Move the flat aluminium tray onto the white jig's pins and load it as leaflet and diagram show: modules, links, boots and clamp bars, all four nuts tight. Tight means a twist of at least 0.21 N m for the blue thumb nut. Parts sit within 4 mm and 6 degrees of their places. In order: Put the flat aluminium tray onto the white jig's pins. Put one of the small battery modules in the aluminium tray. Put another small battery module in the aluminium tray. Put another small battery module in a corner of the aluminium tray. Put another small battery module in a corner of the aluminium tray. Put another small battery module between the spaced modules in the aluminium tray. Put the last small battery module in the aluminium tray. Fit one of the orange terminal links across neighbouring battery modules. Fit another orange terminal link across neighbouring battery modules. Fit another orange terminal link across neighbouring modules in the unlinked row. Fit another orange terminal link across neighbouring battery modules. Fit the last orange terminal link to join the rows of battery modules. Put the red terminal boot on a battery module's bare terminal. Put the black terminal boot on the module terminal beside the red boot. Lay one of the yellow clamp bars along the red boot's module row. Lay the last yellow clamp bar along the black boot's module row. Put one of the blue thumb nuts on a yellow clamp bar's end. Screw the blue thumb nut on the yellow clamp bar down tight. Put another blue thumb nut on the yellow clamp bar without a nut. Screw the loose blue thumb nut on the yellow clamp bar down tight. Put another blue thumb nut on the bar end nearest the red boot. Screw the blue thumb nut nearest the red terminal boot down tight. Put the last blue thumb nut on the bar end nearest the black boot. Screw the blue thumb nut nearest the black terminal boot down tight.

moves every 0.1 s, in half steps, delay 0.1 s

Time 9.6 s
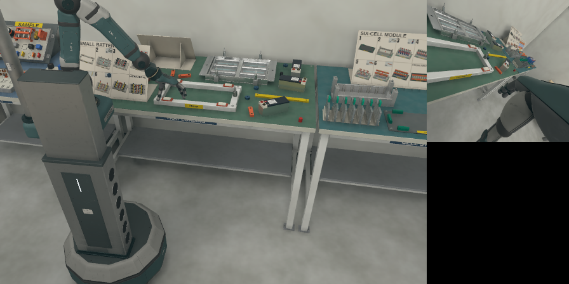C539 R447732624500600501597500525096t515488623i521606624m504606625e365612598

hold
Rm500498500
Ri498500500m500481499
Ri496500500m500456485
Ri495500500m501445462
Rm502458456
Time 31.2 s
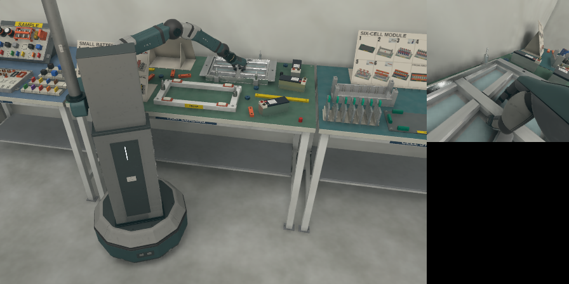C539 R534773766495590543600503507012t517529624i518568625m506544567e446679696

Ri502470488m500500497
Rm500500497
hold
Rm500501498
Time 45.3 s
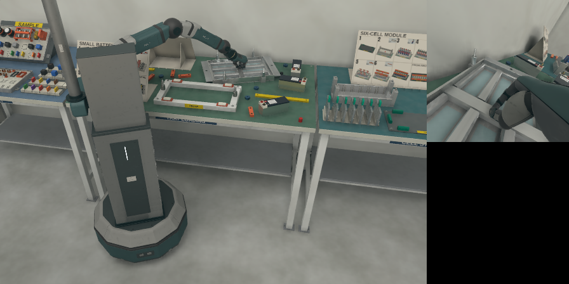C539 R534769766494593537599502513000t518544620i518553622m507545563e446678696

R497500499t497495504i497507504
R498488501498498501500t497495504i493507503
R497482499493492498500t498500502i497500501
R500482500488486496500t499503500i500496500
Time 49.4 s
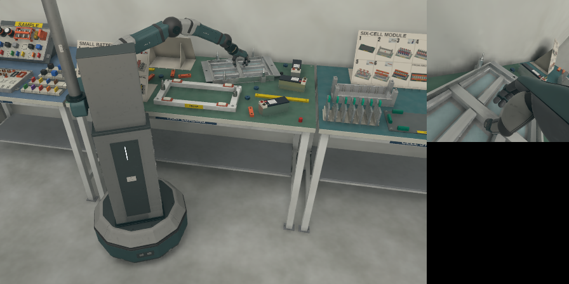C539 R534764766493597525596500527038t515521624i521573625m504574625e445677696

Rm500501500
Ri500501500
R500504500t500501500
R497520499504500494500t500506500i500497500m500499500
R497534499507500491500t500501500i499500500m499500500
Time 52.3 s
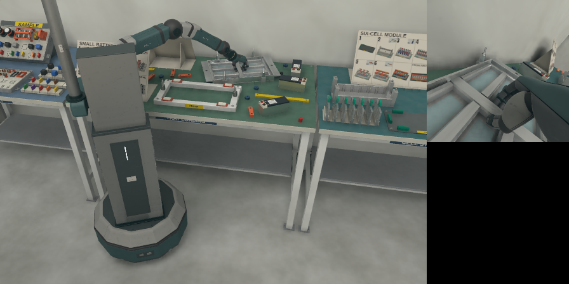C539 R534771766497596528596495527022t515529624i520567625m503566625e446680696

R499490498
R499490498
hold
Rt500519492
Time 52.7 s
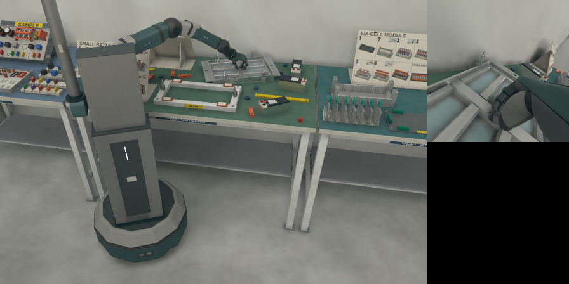C539 R533769766498596528596494527005t518539622i520553621m503565625e446678696

R504508500t500516493i500499500m501489496
Rt499512496i501502501m501491497
Rt499507498i501505502m501493498
R504500499503506503500t498502500i501508503m501495499
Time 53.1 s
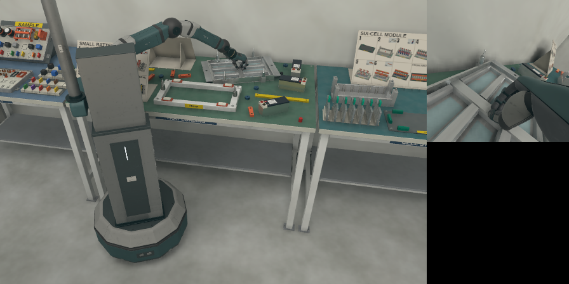C539 R534769766497596528596495527005t518539622i521554622m504564626e446678696

R504494499505510509500t498498501i500509503m500497499
R503492497506514511500
R500494496508514510500
R501496497t500501500i500498500m500497500
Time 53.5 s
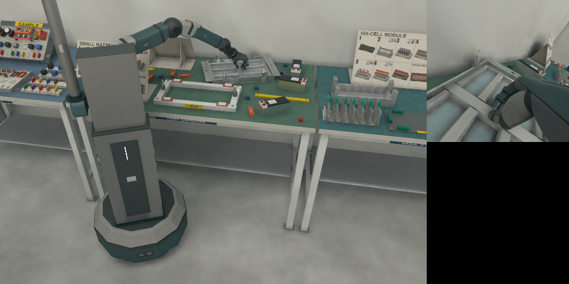C539 R534767766494594533598500518009t516537623i521562624m504562625e446677696

R502498499501502502500t500503499
Rt499501501i500498501m500497501
Ri500498501m500496501
Ri500497501m500496501
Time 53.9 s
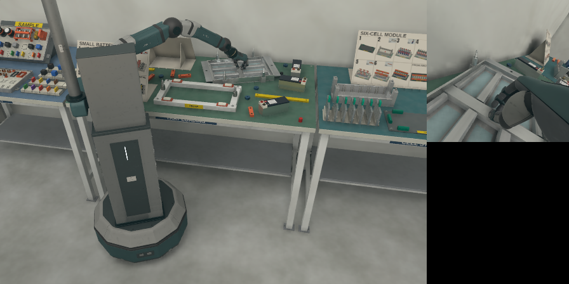C539 R534767766493594534599501517006t516539623i521560625m504559625e446677696

Rt500502501i500495500m500494500
Rt500503500i500495500m500494499
Rt500498501i501503501m500496498
Rt499482503i499521503m501489486
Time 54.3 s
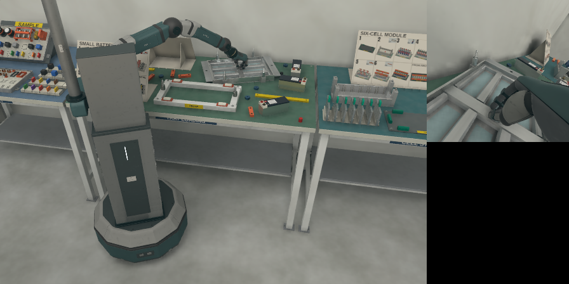C539 R534767766493594534599501517000t515540624i521556626m504551625e446677696

Rt500467503i497536502m502486467
Rt501462500i496535499m501492459
Rt501467497i496528496m500502466
Rt500477495i497517495m501505482
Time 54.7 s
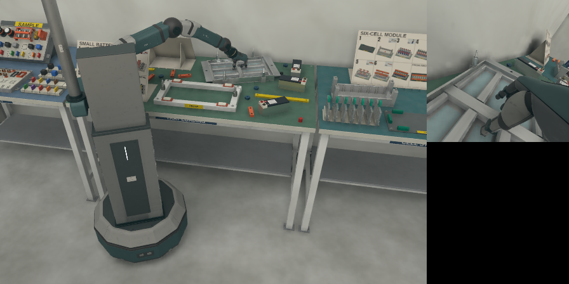C539 R534767766493594534599501517051t516501626i517594627m505540582e446677696

hold
Rm501501497
Rt500497499
hold
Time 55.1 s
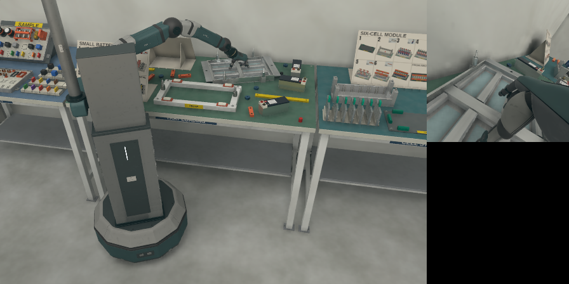C539 R534767766493594534599501517069t515488623i516601625m506543574e446677696

Rt500503501i499499500
Rt500517501i499489500
hold
Rt500513500
Rt500512500i500492499
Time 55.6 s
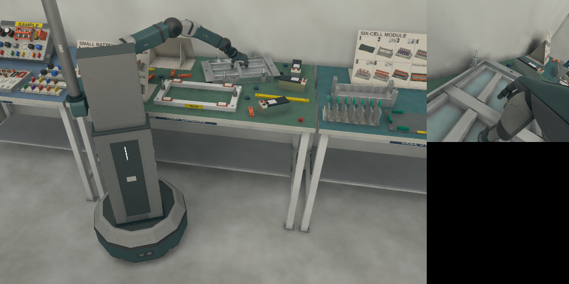C539 R534767766493594534599501517049t515503624i515590626m506543574e446677696

Rt500514500i500488500
Rt500507500i500488500
Rt500504500i500495500
Rt500502500i500496500
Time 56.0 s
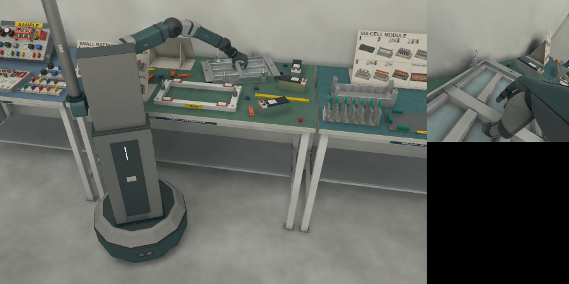C539 R534767766493594534599501517029t515516624i515577625m506543574e446677696

hold
Rt500503500
Rt500503500i500495500
Rt500501500i500499500
Rt500501500
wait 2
R504514500
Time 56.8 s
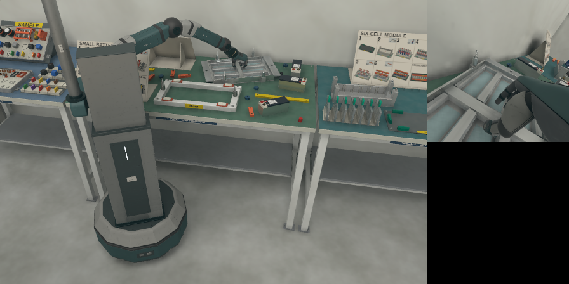C539 R534767766493594534599501517026t515518624i515575625m506543574e446677696

R509526501
R507530502
R503524501
R500512500
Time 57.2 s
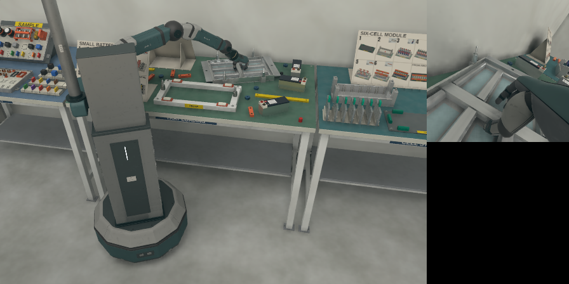C539 R536772766493594533599501517026t515518624i515575625m506543574e447683696

hold
hold
Rt500505500i500495500
hold
hold
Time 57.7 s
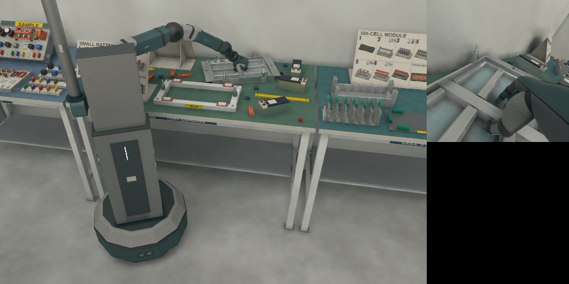C539 R536773766494594534599501517023t515520624i515572625m506543574e447683696

Rt500499500i500495500
Ri500495500
Ri500495500
Ri500494500
Ri500494500
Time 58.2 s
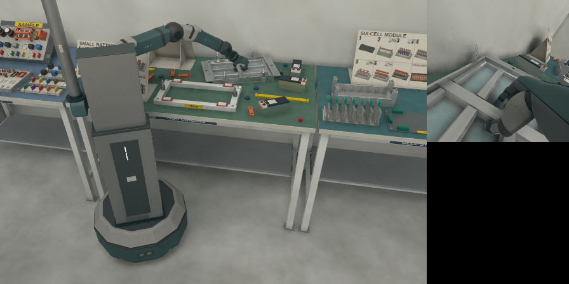C539 R536773766494594534599501517021t515519624i515568626m506543574e447683696

Ri500494500
Ri501493500
Ri501493500
Ri501493500
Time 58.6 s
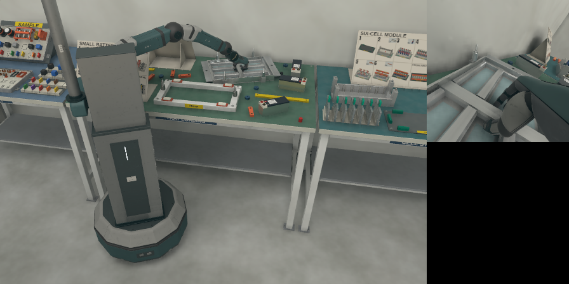C539 R536773766494594534599500517019t515519625i516562626m506543574e447683696

Rt500507499i501492497
Rt501520496i503482492m500500498
Rt502530491i505472486m500500497
Rt502532490i505470485m500500497
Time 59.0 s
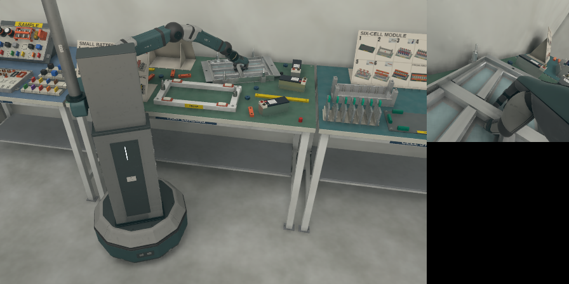C539 R536773766494594534599501517015t516521624i517559626m506543573e447683696

Rt502532490i505469485m500500497
Rm500500497
Rm500500497
hold
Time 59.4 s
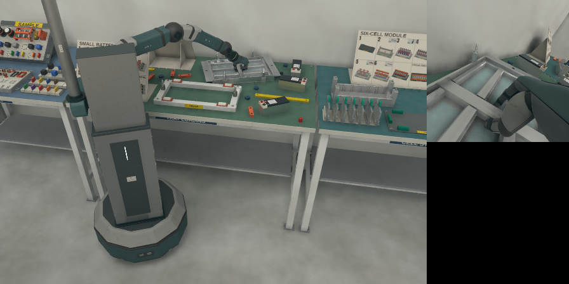C539 R536773766494594534599501517014t515522624i516559626m506544568e447683696

Rm500500497
R498502501
R498496501
R498492501m500500497
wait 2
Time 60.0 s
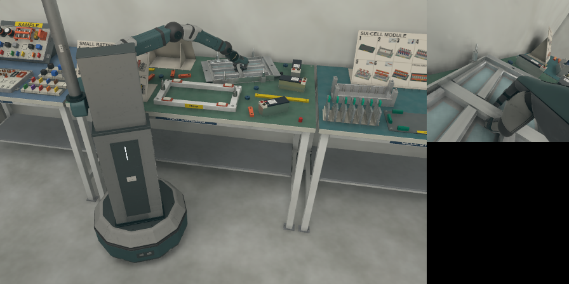C539 R536773766493594533599501517014t515522624i516559626m507544565e447683696

R498490501t503531490m500501499
R498488501
hold
hold
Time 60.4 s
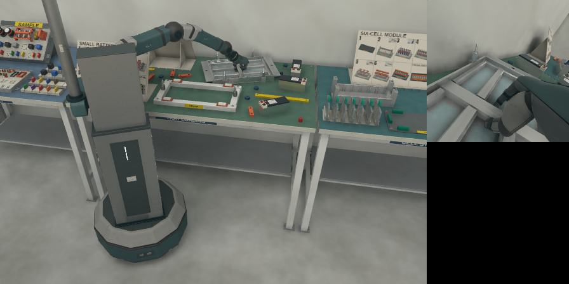C539 R536773766493594533599501517015t515522624i516559626m507544563e447683696

R500486500
R500484500
R498484501
hold
R498484501
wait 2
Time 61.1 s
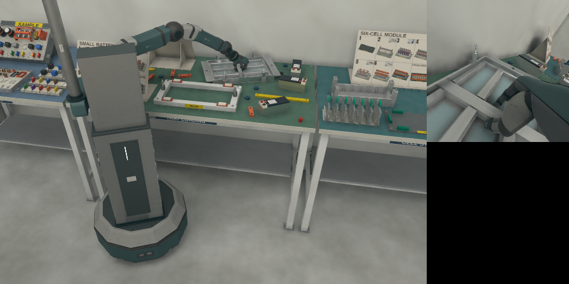C539 R536772766493594533599501517015t515522624i516559626m507545563e447682696

R498482501
R496480501
R496482500
hold
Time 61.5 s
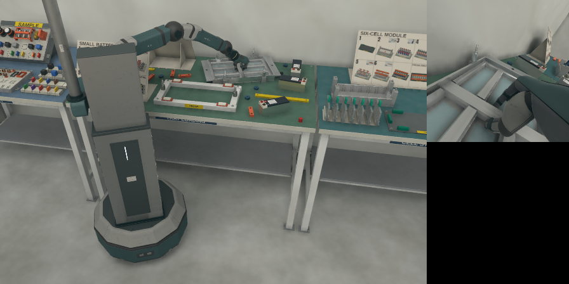C539 R536771766494594534599501517015t515522624i516559626m507545563e447682696

R497478499
hold
hold
R494480496
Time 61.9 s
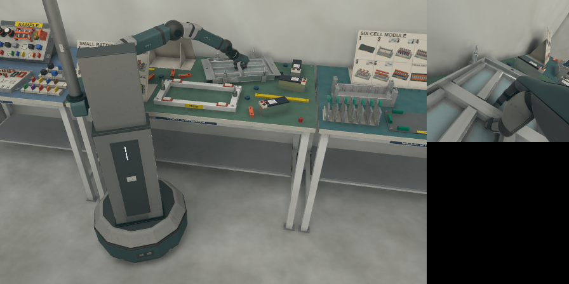C539 R536770766494594534599501517015t514522624i516559626m507545563e447681696

R496468495
R497460493
R495462493
R495466493
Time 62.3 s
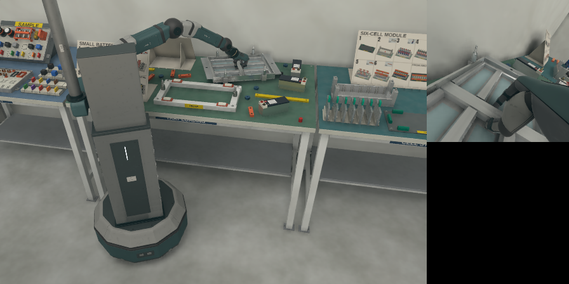C539 R536766765494594534599501517015t514522624i516559626m507545563e446677695

R495464493
R495462493501500502500
R495464493
R498474494
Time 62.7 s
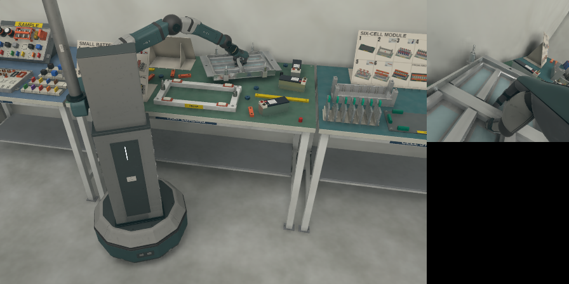C539 R536761764494594533599501516015t513522624i516559626m507545563e445672694

R497484497500500500500
hold
hold
hold
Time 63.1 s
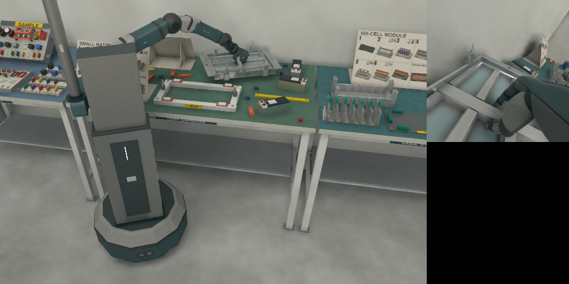C539 R536760763494594533599501516015t512522624i516559626m507545563e445671694

hold
R497486499
R496484500
hold
hold
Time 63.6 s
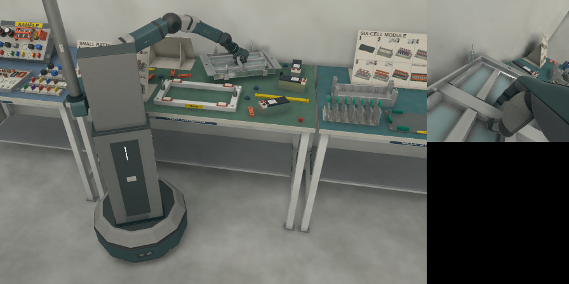C539 R535759764494594533599501516015t512522624i516559626m507545563e445671694

hold
hold
hold
hold
hold
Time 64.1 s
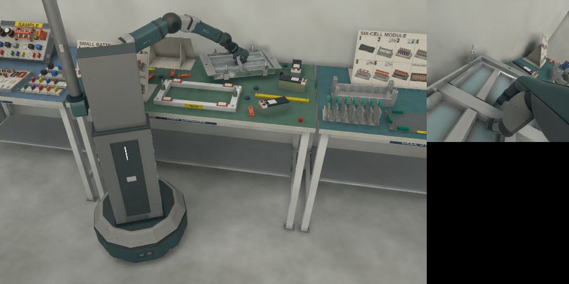C539 R535759764494594533599501516015t512522624i516559626m507545563e445671694

hold
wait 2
R489468481501502502500
R479448465503504501500
R469440450501506502500t505528490i505475487
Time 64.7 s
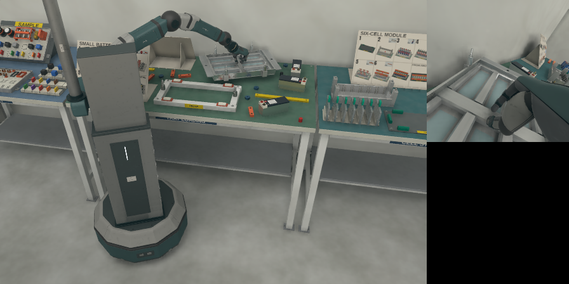C539 R534753760495594535599500514000t514535622i519543620m507545563e443663692

R465462447499506503500t504521492i503484491m500501499
R459470443500506504500t501499503i498510506m500499511
R450470433501508504500t501500502i498509505
R450480440501506504500t502503502i499506503
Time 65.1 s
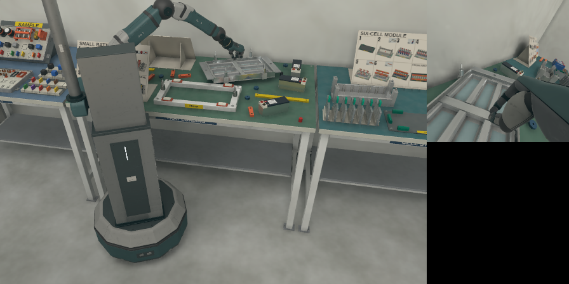C539 R525744747496593536600501509000t514535624i517549625m507543571e436646684

R472496470t501505501
R493506494499500503500t501505500
R500506500t501506500
Rt501508498i501494498
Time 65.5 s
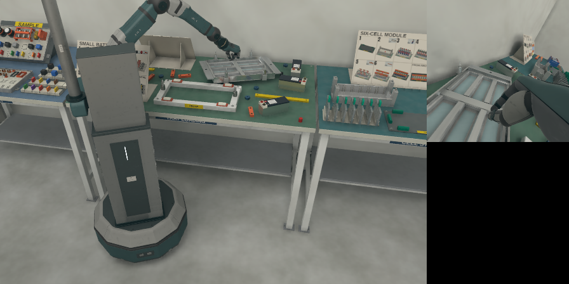C539 R522743744496593536600502508000t515539625i517551625m507544574e434643682

Rt501509497i501491497m500500497
Rt500504498i500495498
Rm500500497
R503502503t501503499i501497499m500500498
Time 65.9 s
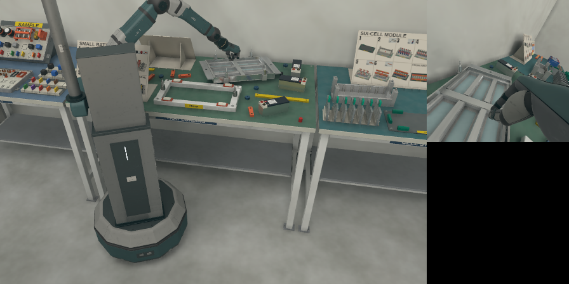C539 R522743744496593536600502508000t515539624i517550625m507544571e434643682

R515514522496494500500t501497500i500505501m500500499
R526530541492488501500t500486501i498517502m500500502
R535542553488484502500t500480500i498522501m500500504
R538544556488484502500t500482500i499520500
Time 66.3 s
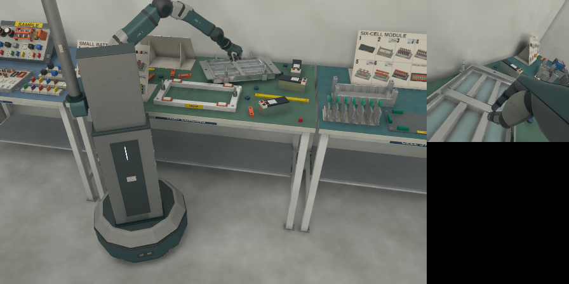C539 R527749751492595530599504515010t515528625i516564627m507544572e439653687

R537544553492488501500
R533544548496490500500i500505499
R525540538t500499500
R519532527
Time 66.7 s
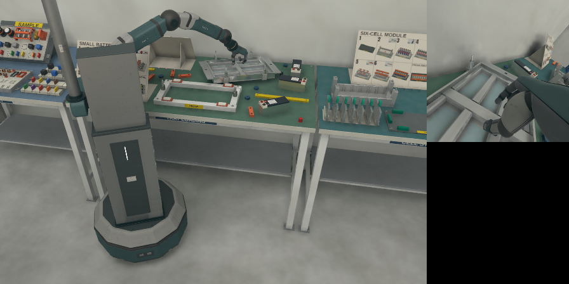C539 R534759761489596525597505522026t515518625i515575626m507544574e445671694

R509516514
R503506503500500500500
hold
hold
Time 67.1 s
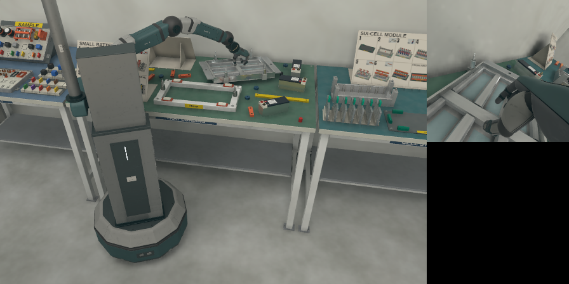C539 R535761763489596525597506522026t515518625i515576626m507544574e446675695

hold
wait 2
R502500499
hold
hold
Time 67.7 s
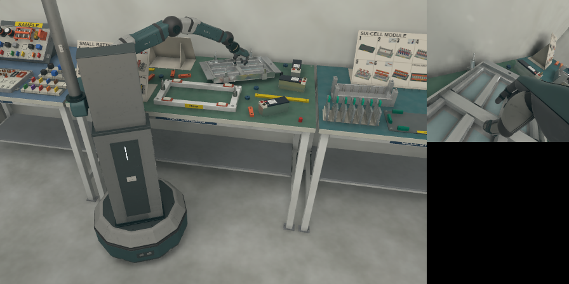C539 R535761763489596525597505522026t515518625i515576626m507544574e446676694

R500502500
R497514499501500497500
R497526497
R497528497501500497500
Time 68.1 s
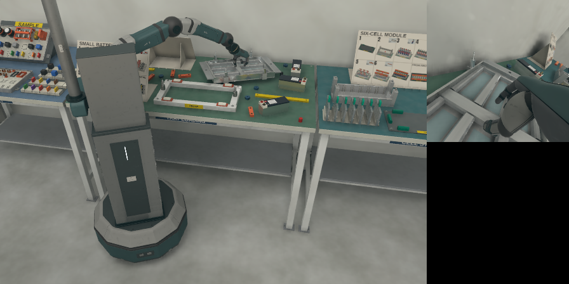C539 R535764763490596525597504522026t515518625i515576626m507544574e446676695

R497526499
R498520501
R500516500
R500510500
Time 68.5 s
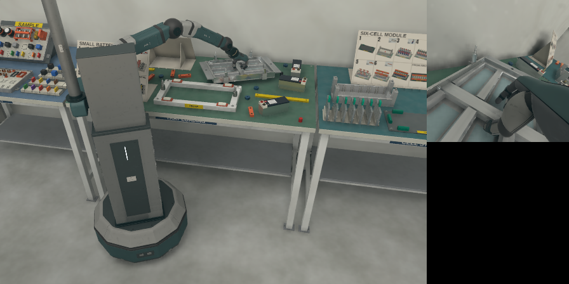C539 R535769762491596526597503523026t515518625i515576626m507544574e447679695

hold
hold
hold
R499502498501500497500
R499504498503500497500t500506500i500495500
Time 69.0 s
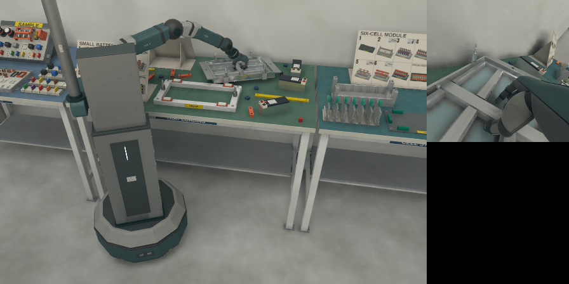C539 R535769762491596526597503523026t515518625i515576626m507544574e447679695

hold
Ri500494500
Rt499501500i500494500
Ri499494500
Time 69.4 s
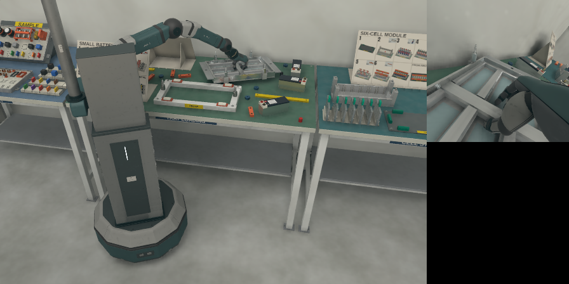C539 R535769762492596527597502522021t516521625i515571626m507544574e446678695

Ri500494500
Ri500494500
Ri501494500
Ri501494500
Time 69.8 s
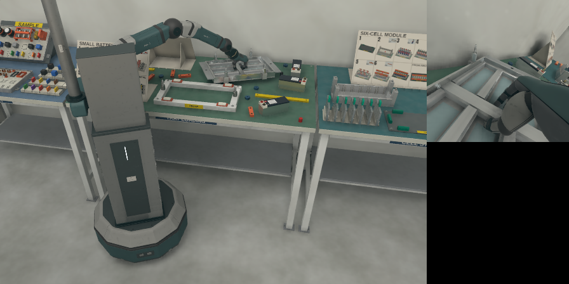C539 R535769762492596527597502522017t516521625i515563626m507544574e446678695

Rt500508499i501493498
Rt501521495i503483493m500500497
Rt502532490i505473487
Rt502533488i505471486m500500497
Rt502533489i506470486m500500497
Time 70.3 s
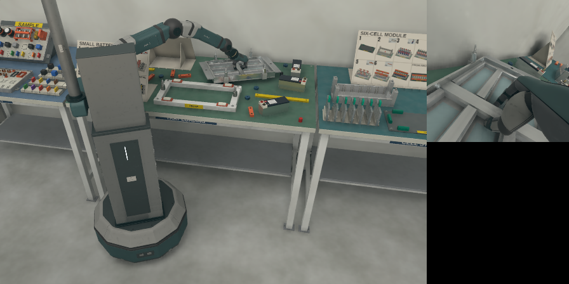C539 R535769762492596527597502522014t516524624i516561625m507544571e446678695

Ri506470486m500500497
Rm500500497
Rm500500497
hold
Rm500500497
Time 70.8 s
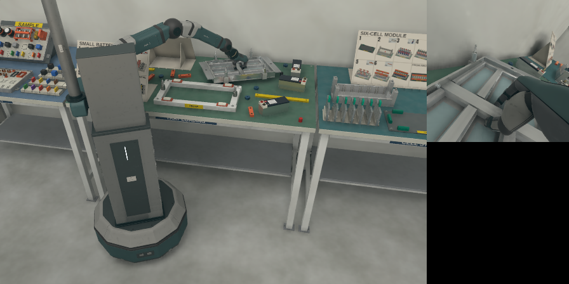C539 R535769762492596527597502522013t516524625i515561625m507544567e446678695

R499502498
Rm500500497
R504480500
hold
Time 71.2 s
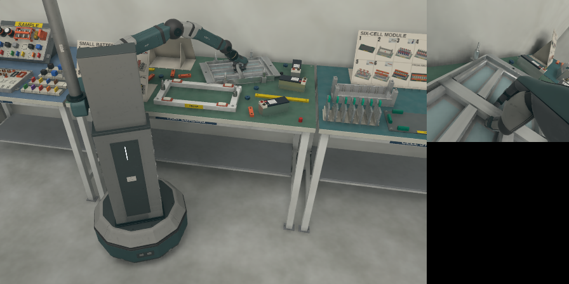C539 R534771762492596527597502522013t515524625i515561626m507544564e447679695

R503478501m500501499
hold
R497480499
hold
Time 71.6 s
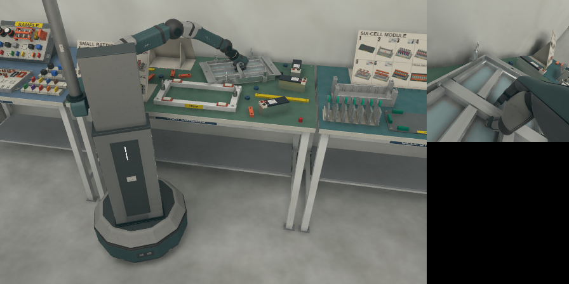C539 R535770762492596527597502522014t515524625i515561626m507545563e447679695

R497484499
hold
hold
hold
R497490499
